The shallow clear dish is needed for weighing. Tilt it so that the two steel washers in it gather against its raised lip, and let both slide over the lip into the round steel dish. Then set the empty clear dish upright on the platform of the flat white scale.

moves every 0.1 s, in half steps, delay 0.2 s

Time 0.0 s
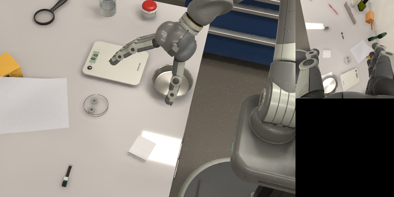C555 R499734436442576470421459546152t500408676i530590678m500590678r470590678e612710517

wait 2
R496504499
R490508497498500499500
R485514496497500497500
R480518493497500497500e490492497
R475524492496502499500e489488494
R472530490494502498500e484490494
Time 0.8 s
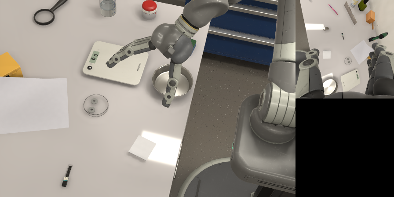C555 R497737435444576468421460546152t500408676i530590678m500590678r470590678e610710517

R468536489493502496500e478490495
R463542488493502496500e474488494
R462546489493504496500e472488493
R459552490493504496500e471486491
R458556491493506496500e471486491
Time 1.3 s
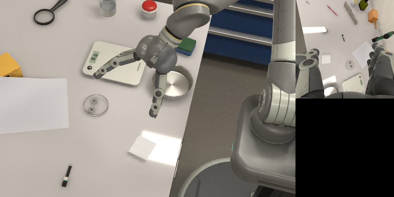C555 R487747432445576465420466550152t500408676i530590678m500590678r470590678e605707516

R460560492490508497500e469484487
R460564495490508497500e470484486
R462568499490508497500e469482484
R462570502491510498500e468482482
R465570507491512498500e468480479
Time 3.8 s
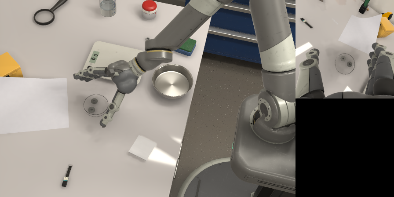C555 R459805468425562477456480588152t500408676i530590678m500590678r470590678e572686489

R501498511500502503500e499496494
hold
hold
hold
Rt500503500i500497500m500497500r500497500
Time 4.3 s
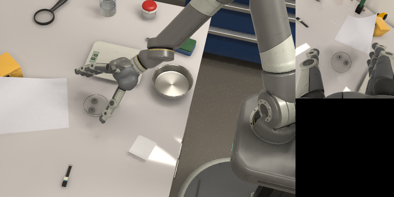C555 R459805471423560479459478588152t500408676i530590678m500590678r470590678e572685487

R500504500t500511500i500489500m500489500r500489500
R500508500t500511500i500488500m500488500r500488500
R500510500t500510499i500489499m500489499r500489499
R500510500t500508499i500490499m500490499r500490499
R500510500t500507500i500489500m500489500r500489500
R502510501t500506500i500488500m500488500r500488500
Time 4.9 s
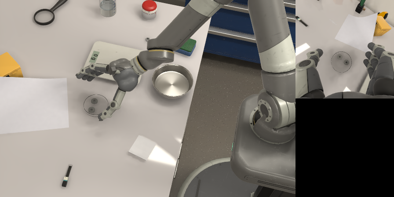C555 R459807471423560479459478588132t500420676i530576678m500576678r470576678e571685488

R502510501t500507500i500488500m500488500r500488500
R500510500t500508500i500495500m500495500r500495500
R500510500t500509499i500495500m500495500r500495500
R500510500t500509499
R502510501t500499500i500498500m500498500r500498500
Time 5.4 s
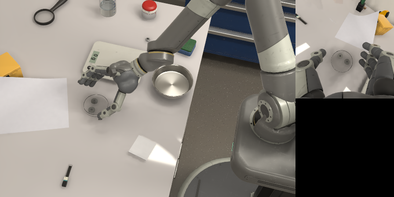C555 R459809472423560479459478588108t500430676i530561678m500561678r470561678e569687489

R500510500t500507501i500493500m500493500r500493500
R500510500t500504500i500499500m500499500r500499500
R500510500t500509500i500496500m500496500r500496500
R500510500t500502499i500503500m500503500r500503500
R500510500
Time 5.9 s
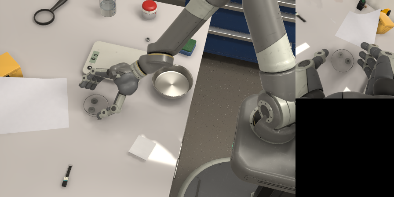C555 R459812472423560479459478588095t500438676i530556678m500556678r470556678e567689490

R502510501
R502510501i500501500m500501500r500501500
R501510498
R500510497
R500510500
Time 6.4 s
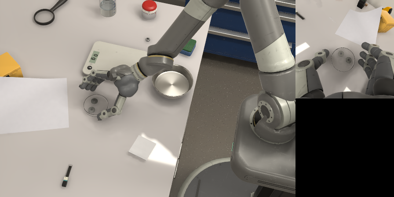C555 R459815472423560479459478588096t500439676i530558678m500558678r470558678e565690491

R500510500
R500510500
R500510500
R502510501
R500500500
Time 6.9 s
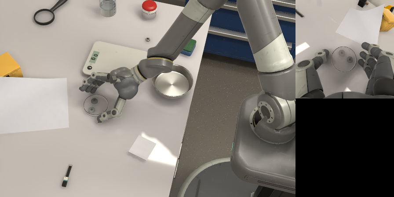C555 R459818472423560479459478588096t500439676i530558678m500558678r470558678e563692492

hold
hold
hold
hold
Rt500499501
Rt500502501i500498500m500498500r500498500
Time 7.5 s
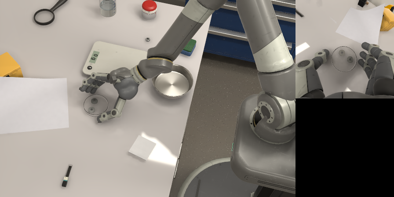C555 R459818472423560479459478588095t500440675i530558678m500558678r470558678e563692493

R502500501t500510500i500490500m500490500r500490500
R500502500t500512500i500488500m500488500r500488500
R500502500i500488500m500488500r500488500
R500502500t500503500i500490500m500490500r500495500
R500502500i500501500m500501500r500498500
Rt500505500i500502500m500502500r500497500
R500504500t500509499i500501500m500501500r500495500
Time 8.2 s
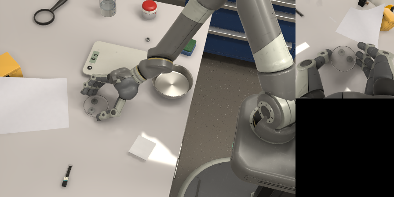C555 R459819472423560479459478588074t500447676i530545678m500545678r470550678e563693493

hold
Rt500510499i500496500m500496500r500491500
Rt500510499i500496499m500496499r500489499
Ri500496499m500496499r500488499
Rt500510499i500497500m500497500r500487499
hold
R502490501
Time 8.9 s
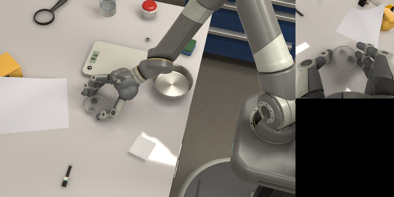C555 R459819472423560479459478588068t500450676i530542677m500542677r470552678e563693493

R503476503501500498500
R520454507506496499500
R544436513512490502500
R563436521519482505500
R573450524523476506500e570454462
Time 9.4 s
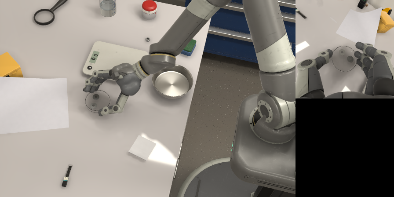C555 R462811473423561479457475587067t500451676i530540678m500540678r470552678e568688490

R576464524523474506500
R577470523525474508500
R579476524525474508500
R578482525525474505500
R578486525525474505500
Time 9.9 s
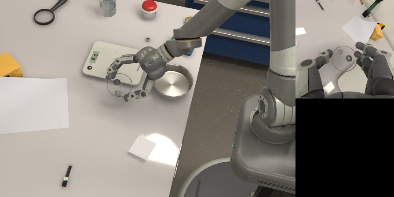C555 R483799479424561477442454567067t500451676i530540678m500540678r470552678e586676479

R578488525526474506500
R573492524526474506500
R569496523523474506500
R563498524523474506500
R560500521525474505500
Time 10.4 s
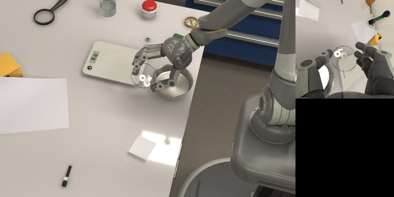C555 R504796486427563474432437538067t500451676i530540678m500540678r470552678e594670467

R553502518525474505500
R548502517525474505500
R543504517525474505500
R535506514523472506500
R529508511523472506500
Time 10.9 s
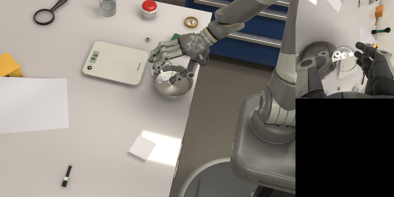C555 R520796491430566472431428505067t500451676i530540678m500540678r470552678e598669465

R527508512523474506500
R520508507523474506500
R515508507523474506500
R511508506523474506500
R509508505522474508500e509504510
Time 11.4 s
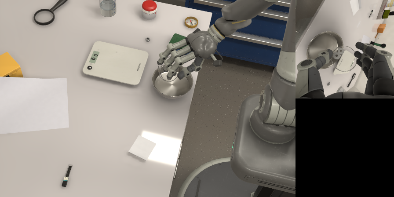C555 R527798494433568469439426470067t500451676i530540678m500540678r470552678e600670467

R506508505522474508500
R505506507522474508500
R503504503522474508500
R502504501522474508500
R500504503521474509500
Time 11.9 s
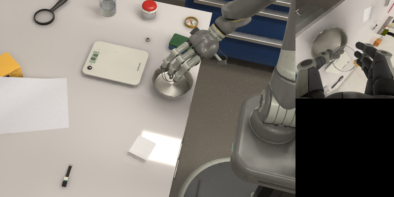C555 R529801496436569467457432441067t500451676i530540678m500540678r470552678e601671470

R501502506521474509500
R501502506521474509500
R500502503521474509500
R500500503516480508500
R500500503509486505500
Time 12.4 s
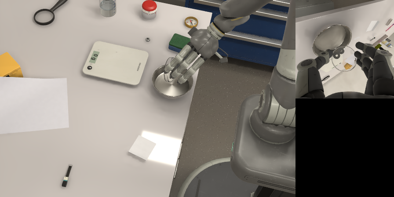C555 R529802497438570466481444420067t500451676i530540678m500540678r470552678e601672472

R500500500503494503500
R500500500502498501500
hold
hold
R499500502503498503500
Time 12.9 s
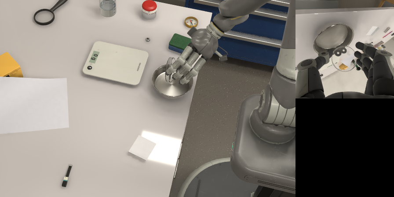C555 R530802497439571465490449415067t500451676i530540678m500540678r470552678e602672473

R499500502505494504500
R500502503511488506500
R500504503515482507500
R500506503515480510500
R499508504517482511500e513508516
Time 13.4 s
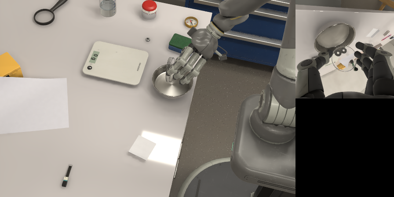C555 R529802498438570465498454411067t500451676i530540678m500540678r470552678e602672473

R499510504518482513500
R500510503517480514500
R500510503514480514500
R500510503513482516500
R500508503513482519500
